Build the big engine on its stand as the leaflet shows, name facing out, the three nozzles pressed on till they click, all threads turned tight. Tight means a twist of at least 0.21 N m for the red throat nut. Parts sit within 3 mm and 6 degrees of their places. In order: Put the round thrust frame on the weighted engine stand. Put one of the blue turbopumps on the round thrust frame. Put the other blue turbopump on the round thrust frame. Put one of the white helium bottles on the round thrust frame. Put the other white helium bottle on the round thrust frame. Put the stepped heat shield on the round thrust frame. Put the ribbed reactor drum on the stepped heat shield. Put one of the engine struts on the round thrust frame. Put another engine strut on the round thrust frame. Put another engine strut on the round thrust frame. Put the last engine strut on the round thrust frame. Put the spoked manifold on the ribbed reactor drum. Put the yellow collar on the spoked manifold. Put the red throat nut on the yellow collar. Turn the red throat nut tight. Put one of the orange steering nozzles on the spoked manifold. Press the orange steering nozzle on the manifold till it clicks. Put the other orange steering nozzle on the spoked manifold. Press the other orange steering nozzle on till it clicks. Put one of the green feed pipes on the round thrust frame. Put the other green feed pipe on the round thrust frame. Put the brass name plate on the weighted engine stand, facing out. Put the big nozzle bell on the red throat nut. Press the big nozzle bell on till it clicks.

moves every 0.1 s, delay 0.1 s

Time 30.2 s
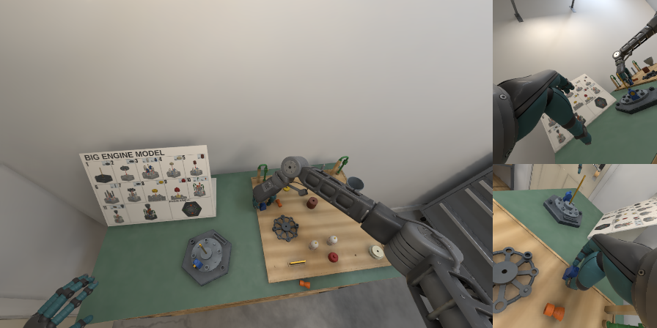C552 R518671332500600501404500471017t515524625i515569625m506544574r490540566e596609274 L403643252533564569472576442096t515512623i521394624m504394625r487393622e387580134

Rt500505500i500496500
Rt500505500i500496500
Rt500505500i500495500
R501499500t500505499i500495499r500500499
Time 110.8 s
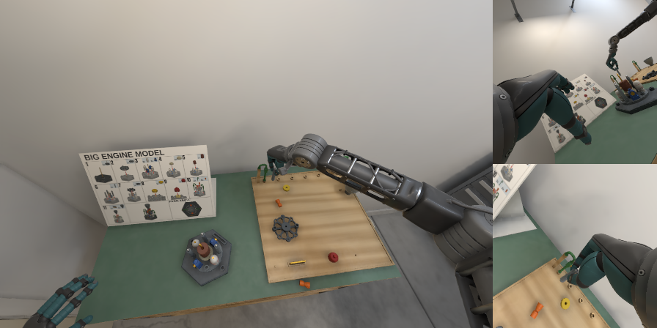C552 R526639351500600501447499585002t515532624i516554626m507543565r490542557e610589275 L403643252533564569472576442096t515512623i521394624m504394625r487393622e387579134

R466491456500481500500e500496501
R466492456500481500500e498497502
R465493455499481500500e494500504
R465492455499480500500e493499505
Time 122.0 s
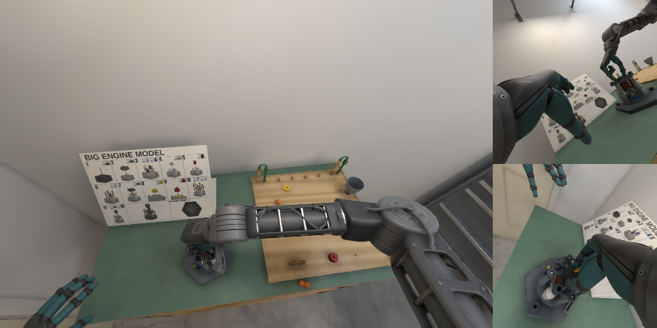C552 R466648287498600497403499525017t515522624i515565625m507545563r489543556e581597284 L403643252533565569472576442096t515512623i521394624m504394625r487393622e387580134

R500501500500497500500
hold
hold
Rt501514497i502487496
R500499500t501505499i501495499
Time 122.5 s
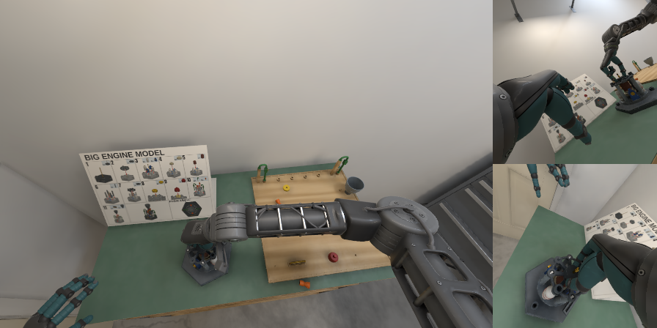C552 R466649287498600497402499522017t515522624i515565625m507545563r489543556e581597284 L403643252533564569472576442096t515512623i521394624m504394625r487393622e387580134

Rt500499500i500501500
R500498500t500497500i500503500
R501495500t500495500i500505500
R502491502t500488500i500515500m500499505r500498504
R509488508t500493500i500512500m500498507r501497506
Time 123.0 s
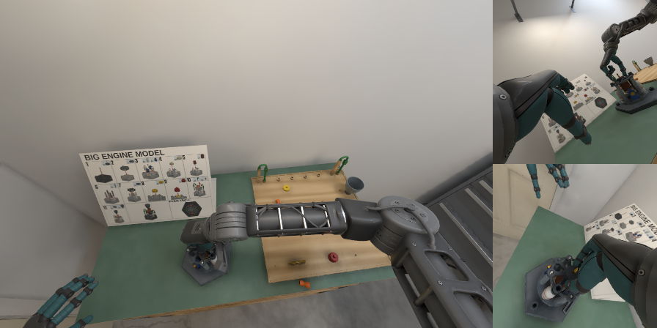C552 R466647287498600497402499522025t515518624i515571626m507545563r489543556e582597284 L403643252533564569472576442096t515512623i521394624m504394625r487393622e387580134

R517486515500499500500t500498500i500507500m499498507r501498507
R528490524500498500500m499500506r500500506
R536497531500498500500i500499500m500501504r500500504
R541505535500498500500m500501503
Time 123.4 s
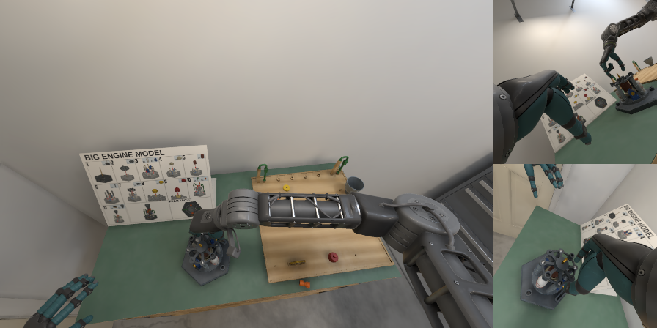C552 R472643293498600497402499521033t515513624i515581626m506543571r490540563e587594284 L403643252533564569472576442096t515512623i521394624m504394625r487393622e387580134

R542510536501497500500r500500501
R541514536501497500500e525498490
R541516535
R541516535500498499500
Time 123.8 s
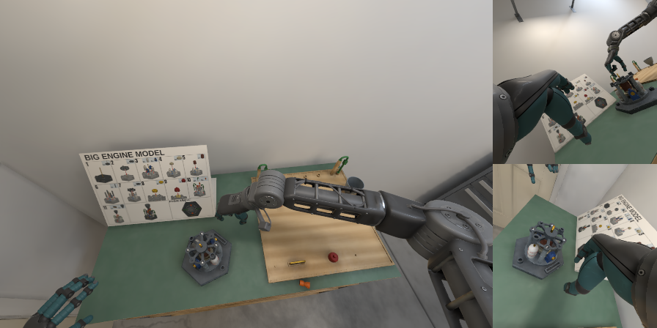C552 R491647309498600498401499517033t515513624i515580626m506544574r490540566e600593280 L403643252533564569472576442096t515512623i521394624m504394625r487393622e387580134

R541516535500497499500
R541516536501497500500
R541516535501497500500
R541517535501497500500
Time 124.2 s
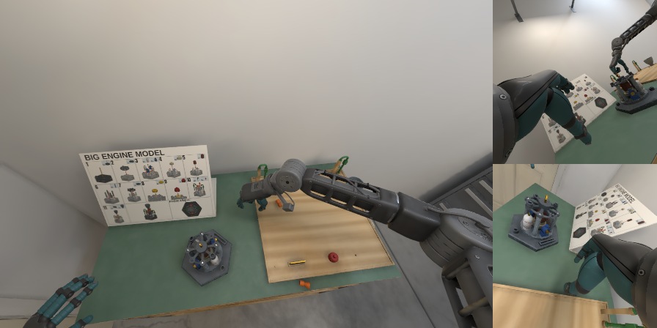C552 R508653323499600499401499514033t515513624i515580626m506544574r490540566e607594276 L403643252533564569472576442096t515512623i521394624m504394625r487393622e387579134

R540516535501497499500e503503497
R541516536501498499500e501502499
R541515536501498500500e498503500
R541517535501497500500
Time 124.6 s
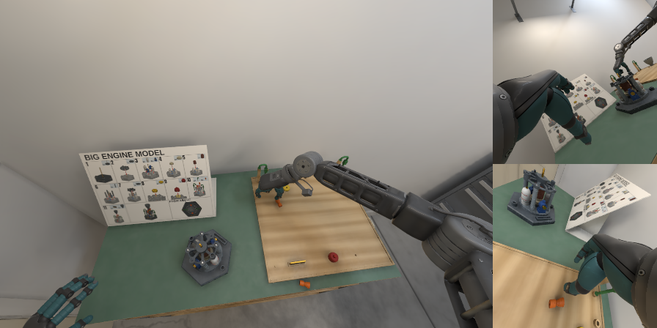C552 R524660338499600500401499510033t515513624i515580626m506544574r490540566e608596274 L403643252533564569472576442096t515512623i521394624m504394625r487393622e387579134

R540517534
R538516533501497499500
R535515530
R525512522
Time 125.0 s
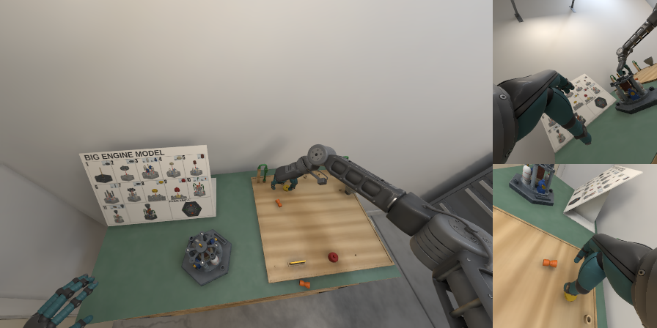C552 R540667351500600500400499506033t515513624i515580626m506544574r490540566e605599275 L403643252533564569472576442096t515512623i521394624m504394625r487393622e387580134

R516509514500499499500
R507504506
hold
R500500500
